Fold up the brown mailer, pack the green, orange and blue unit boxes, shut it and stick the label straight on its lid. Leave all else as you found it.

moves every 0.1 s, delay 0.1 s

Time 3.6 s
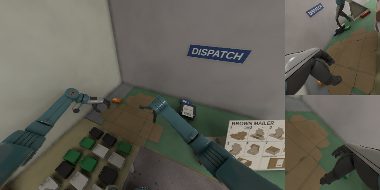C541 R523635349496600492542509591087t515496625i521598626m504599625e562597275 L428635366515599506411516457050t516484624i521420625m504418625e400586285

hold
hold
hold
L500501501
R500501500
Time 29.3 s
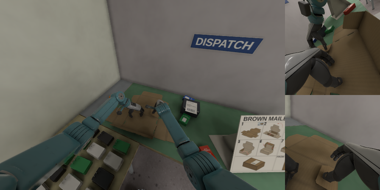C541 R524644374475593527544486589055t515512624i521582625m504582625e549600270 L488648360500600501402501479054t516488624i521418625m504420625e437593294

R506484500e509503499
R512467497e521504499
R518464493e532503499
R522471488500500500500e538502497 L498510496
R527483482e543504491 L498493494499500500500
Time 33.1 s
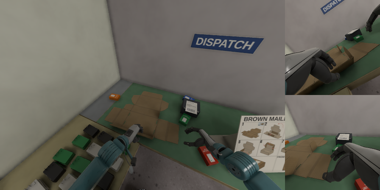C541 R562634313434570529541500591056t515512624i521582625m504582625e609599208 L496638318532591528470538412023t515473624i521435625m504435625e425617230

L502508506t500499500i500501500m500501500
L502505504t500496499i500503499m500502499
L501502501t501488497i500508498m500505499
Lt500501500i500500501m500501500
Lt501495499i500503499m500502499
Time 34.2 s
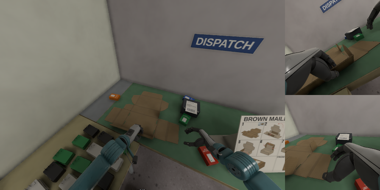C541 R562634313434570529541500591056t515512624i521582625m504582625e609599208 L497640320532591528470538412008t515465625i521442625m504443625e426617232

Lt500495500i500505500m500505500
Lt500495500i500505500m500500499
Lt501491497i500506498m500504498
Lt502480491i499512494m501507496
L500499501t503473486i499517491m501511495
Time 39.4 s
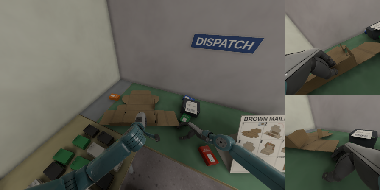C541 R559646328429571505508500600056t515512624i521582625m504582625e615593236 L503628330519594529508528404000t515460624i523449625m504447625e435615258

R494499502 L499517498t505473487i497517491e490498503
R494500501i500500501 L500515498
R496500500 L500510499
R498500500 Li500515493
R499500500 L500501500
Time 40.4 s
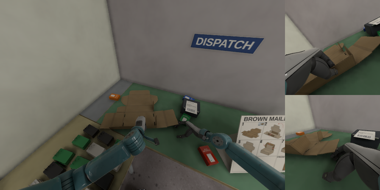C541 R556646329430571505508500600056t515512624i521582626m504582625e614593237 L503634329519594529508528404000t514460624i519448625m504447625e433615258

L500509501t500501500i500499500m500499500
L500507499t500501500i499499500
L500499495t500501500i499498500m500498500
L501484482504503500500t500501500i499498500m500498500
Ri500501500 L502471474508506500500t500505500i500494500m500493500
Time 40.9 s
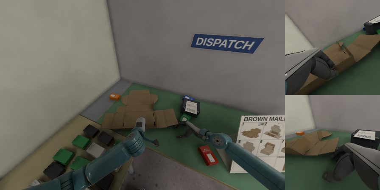C541 R556646328430571505508500600055t515512624i521581625m504582625e614593237 L503634326519593531506530405003t514463624i518446625m504444626e431616256

L501468494507506501500t501511500i501487500m500488500e493497506
L499473522503506502500t501516500i502483500m500484500e497492527
Ri500501501 L494485535498512506500t501518500i502481500m500483500
L490497533495520511500t500517500i502483500m500484500
L487503529494524513500t500511500
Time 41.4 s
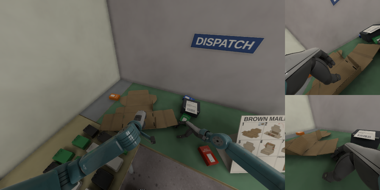C541 R556646328430571505508500600056t515512624i521583626m504582625e614593237 L501623334517594530483532407045t515483624i520423625m504423626e425610268

L486505526494524513500
L487506525494524513500
Ri500499500 L488507525493524513500
L488507524493524513500
L488509523493523512500
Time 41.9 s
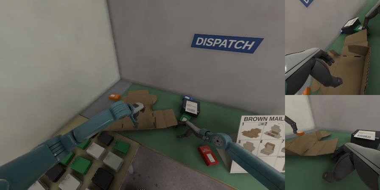C541 R556646329430571505508500600056t515512624i521582626m504582625e614593237 L494627347502599513438512422056t515489624i521418625m504418626e416595285

Ri500500499 L490520519495519509500
L493532513496514507500
L497536506498508504500
L500533502
L500527499
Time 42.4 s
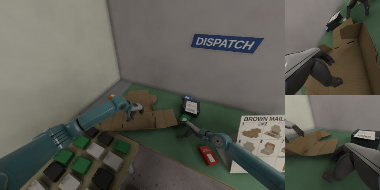C541 R556646329430571505508500600056t515512624i521582625m504582625e614593237 L490642353493599508422500438056t515489624i521418625m504418626e418593289

L500521499
L500518500
Ri500500501 L500516500
L499513499i500499501
Lt501498500
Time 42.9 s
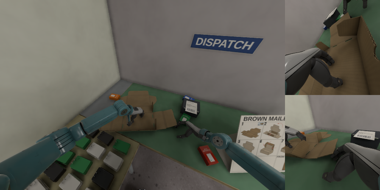C541 R556646329430571506508500600056t515512624i521583626m504582625e614594237 L491648354494599509422501437057t514491624i521420625m504418626e420595289

Lt501497500
Li501496501
Lt501495501
Re493509495 Li501495501
Re485518490 Lt501494501
Ri501499499e480521489 Li501494500
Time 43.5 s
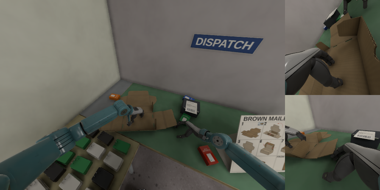C541 R556646329429571505508500600056t515512624i521583626m504582625e611597235 L491648354495599509422501437057t515491625i521420626m504418626e420595289

Re477521490 Lt502494500
Re475521491
Re473520493 Lt502494500i501494500
Re471519494
Re469518496 Lt501493499i501494500
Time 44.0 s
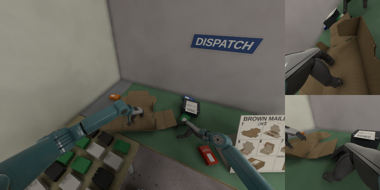C541 R556646329429571505508500600055t515512624i521582625m504582625e597608231 L490648354494599508422501437057t515490625i521419625m504418626e420594289

Re468516498
Ri500500501e476511500 Li501494500
Li501494501
R500501502500500500500 Li501494501
Lt502493501
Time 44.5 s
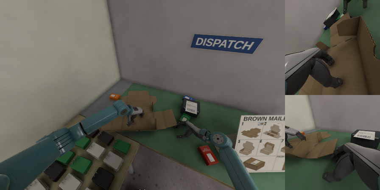C541 R557646329429571506508500600056t515512624i521583626m504582625e587613230 L490648354495599509422501437056t515490624i521419625m504418626e420595289

Ri500499500
R500500502 Lt501493500i501493500
R498493505499496500500 Lt501495500i501493500
R496485508498492500500
R494481509497491500500 Lt500498500i501493500
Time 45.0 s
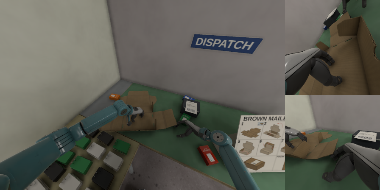C541 R556643330429571501502501600055t515512624i521581626m504582625e589612234 L490648354494599509422501437053t516485624i521418625m504418626e420595289

R492480509497491500500
R488477510497489499500i500501499 Lt500499500
R484473511496487498500
R478471511495484497500i500502499 Lt500500501
R472470511495482495500i500502500 Lt500500501i501492500
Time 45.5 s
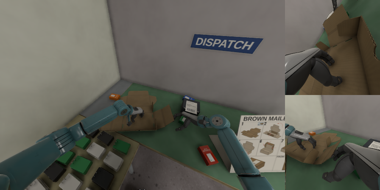C541 R548629334433572480480508598055t515512624i521581625m504582625e591606249 L490648354494599509422501437053t516486624i521418625m504418626e420595289

R466474511499482494500 Lt500501501
R462479512503483493500
R459484511507484493500 Lt500501500i500497500
R459488511509486494500i501502501 Li500498500
R473494507506491496500 Lt500502500i500499500
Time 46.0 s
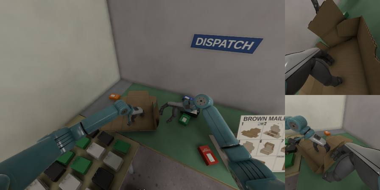C541 R529619338451581468452506588056t515512624i521582625m504582625e584598267 L491648354494599508422501437056t515487624i521414625m504418626e420594289

R490498504
Li500500501
R500501501 Lt500502501i500500501
R501501501t500502500i500499500m500498500 Li500501501
R516502505500497500500t500508500i500493500m500492500 Lt501502501i500501500
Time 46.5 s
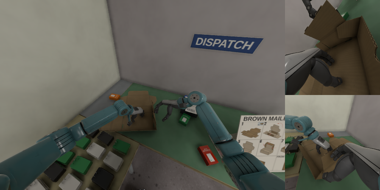C541 R526618339454583468450505586056t515512624i521583626m504582625e582598269 L491648354495599509422501438056t515488625i521415626m504418626e420595289

R533503510500494500500t500502500i500496500m500497500
R542502513500493500500t500508499i500496499m500498499 Lt501498500i500499500m500501500
R543500513501492499500t501517497i499490498m500495499 L496512498t501493499i500503500m500503499
R542496514501490498500t502527494i499484497m500491498 L493496499t501487499i500506500m500504499
R536493514502489497500t502526493i499483496m500490498 L489477501500497500500t501490499e486491503
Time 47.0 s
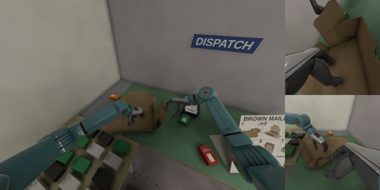C541 R547618344459583463438505579025t516531622i520569624m504573624e588588275 L490647353493599508422500438049t515483624i521416626m504420625e419594288

R505494511509489492500i500488497m500491498 L480470510502489499500t500506500i500501499m500497500
R469498508516490487500t498482505i501509503m500502502 L470479516504480499500i500498500
R448502507520491485500 L464491520505475498500i500497500
R445504507520492485500 L462497522505473498500
R446504506520491485500 L463499523504473498500
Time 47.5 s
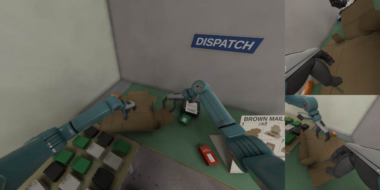C541 R535618350485597482426501567032t515524624i521571626m504571625e582587278 L474638362493599512449507414055t515488624i521418626m504418625e412593286

R447503506521491485500m500501500 L463499523505473499500
R446504506521491485500 L463499522505473499500
R447505506519491486500 L463499522505473499500
R448507503514492490500 L463499522505474499500
R450511499508493495500 L463500522505474498500
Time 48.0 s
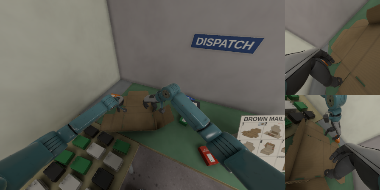C541 R507620354510598516416500554035t515521625i521572626m504572625e567589281 L454637374489598516496515401056t515488624i521418626m504417625e414596284

R451515495503493499500e471497504 L464500523505473498500
R454520493500493501500e477491507 L466499522505474499500
R466530494499495501500e485489507 L478499514503483500500
R479540496499497501500e490492505
R490541498e494496503 L499500500
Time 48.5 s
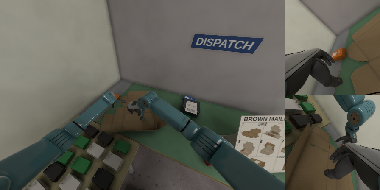C541 R486634351510598519410500545036t515521625i521572626m504572625e555585284 L440637383485597517531521407056t515488624i521418626m504417625e419595287

R497537500e495498502
R500529500e496497502
R501522500e496497501
R501517500e495498501
R500515500e495498501
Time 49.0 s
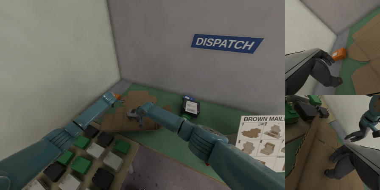C541 R485647352508598519410499544034t515521625i521570625m504572625e553583285 L440637383485597517531521407056t515488624i521418626m504417625e419595287

R503515499
Rt501502500
Ri501505501 L500502502
hold
Rt501503500i501506501
Rt502503500i501507501
L500501503
Rt502504500i501508501 L499502503
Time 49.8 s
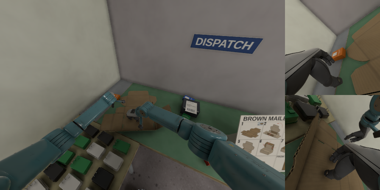C541 R484647352508598519410499545035t514520624i521569624m504572625e552582286 L440637383485597517531521407056t515488624i521418626m504417625e419595288

hold
Ri502508502
Ri502508502
Ri502509502 L500501502
Rt502504500
Le509507496
Ri501510502 Le517513492
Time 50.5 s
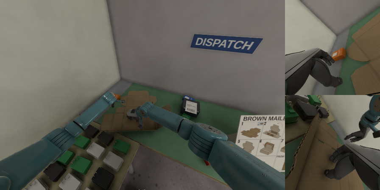C541 R484647352508598519410499544035t515521624i521570625m504572625e552582286 L440636384485597518531522407056t515488624i521418626m504417625e420596287

Le520515491
Ri501511502 Le522513492
Rt502504500 Le523511492
Le524509493
Ri501512502 Le520507494
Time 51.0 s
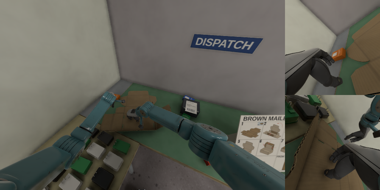C541 R484647352508598520410498544034t515522624i521570625m504572625e553582286 L440636384485597517531521407056t515488624i521418626m504417625e432603283

R502515499
Ri501512502 L499502502
Ri501513502
hold
hold
Ri501514501 L500515502e495499500
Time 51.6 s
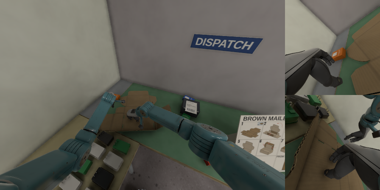C541 R484647352507598520410498544034t515522625i521570625m504572625e553582286 L440637383485597518531521407056t515488624i521418626m504417625e435603283

L500527502e490498501
Ri501515501 L500526502e490498502
L502518502e496499502
L505510502
Ri502515502 L508505502500500498500
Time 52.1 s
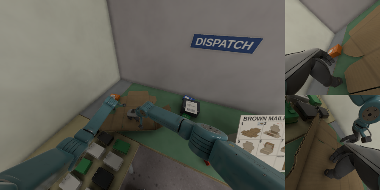C541 R484647352508598519410498544034t515522625i521570625m504572625e553582286 L440646383485597517531521407056t515488624i521418626m504417625e432603283

L504502502503502492500
Rt503503499i502516502 L499503501505504485500
L497503500506504481500e487508485
L497503500506504481500
Ri501517502 L497503500506504481500
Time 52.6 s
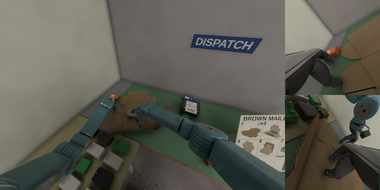C541 R485647352507598520410498544033t516523624i521570625m504572625e553582286 L442647384507597525531522407055t513488624i521418626m504417625e427606278

Rt502502500i501518502 L497503501506504481500t504502501
L497504501506504481500t505502501
L497504501506505481500t506502501
Rt501501500i502519501 L498504501505504481500t507503501
L499504501504504480500t508503500
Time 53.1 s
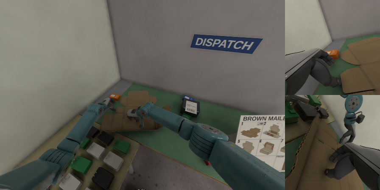C541 R485647352507598520410497544033t516523624i521570625m504572625e553582286 L441646383541585533530522407055t512488624i521418626m504417625e416605274

Rt501500501i502520501 L500501502500503481500
L502496504496502483500t509504500
Ri502520501 L508491506492505487500t510504500
Rt501499500 L514488506490510493500
L522487507492517499500t511504501
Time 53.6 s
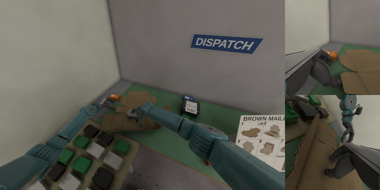C541 R485647352507598520410498544035t516523624i521574626m504572625e553582286 L442642384566571525528508404055t512488624i521418626m504417625e410598280

L528489507495523505500
Ri502516501 L533493506498525510500
Ri502515501 L531498504499524512500
Rt500498501 L520503501499516509500t498504500
L507500502t497503500
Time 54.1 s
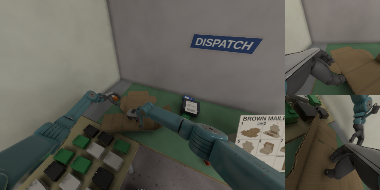C541 R484647352507598520410497544035t516523624i521574626m504572625e553582286 L455636385560580494487503401058t523490625i521418626m504417625e418587294

Ri501514501 Lt496501500
Ri501513501 Lt495500500
Rt500497500 L500502502t495499500
hold
Ri501512501 L500503502t498498500
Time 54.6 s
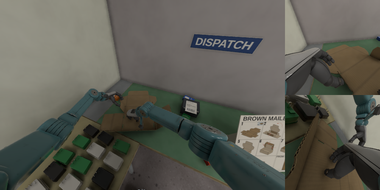C541 R484647352507598520410498544035t515523624i521574626m504572625e553582286 L455636385559581494486503401059t516491625i521418626m504417625e418587294

Rt500497501 L500504502
Ri502512501 Lt499497500
hold
Ri502511501 Lt500498499
Lt501498499
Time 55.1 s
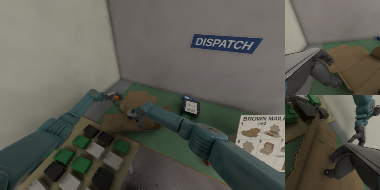C541 R484647352507598520410498544035t515522624i521573626m504572625e553582286 L456637385559581494486503401057t514489625i521418626m504417625e418587295

L502501501505505502500t501495500i500505500m500505501
Ri502510501 L505499499514514506500
L507499497520521509500t501495500i500505500m500505500
Rt500496500 L508500496522523510500t501496500i500505500m500505500
Ri502509501 L508502495523524510500t501496500i500505500m500506500
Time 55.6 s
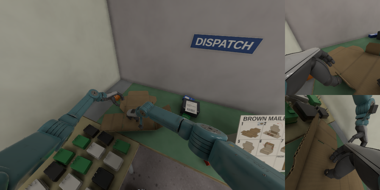C541 R484647352507598520410498544035t515522625i521573625m504572625e552582286 L458636384550587500463521410047t514484624i521423626m504423625e418589293

L506502495523524510500t501500500i500506500m500505500
Rt500497501 L505503494522523510500t501502500i500506500m500506500
Rt500498501i501506501 L504504493522523510500i500506500m500506500
Rt500504500i500498500m500498500 L503505493522524509500i500506500m500505500
Rt500509498i500494499m500497499 L502507494522524510500i500506500m500506500
